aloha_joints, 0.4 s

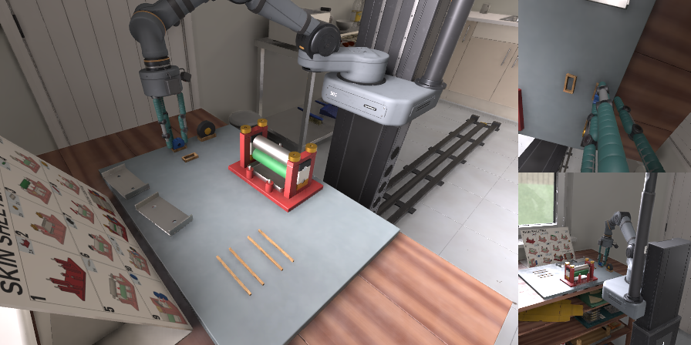R joints 39 -18 53 69 -12 72 -106, 619 -226 43, 0 13 -99, 87 -48 -6, 40. Torso joints 744. Base. Camera 914 474 467, -54 -60 -60, -76 65 3
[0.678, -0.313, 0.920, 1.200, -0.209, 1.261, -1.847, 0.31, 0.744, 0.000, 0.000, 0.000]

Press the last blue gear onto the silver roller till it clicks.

[0.680, -0.325, 0.858, 1.242, -0.219, 1.284, -1.841, 0.22, 0.744, 0.000, 0.000, 0.000]
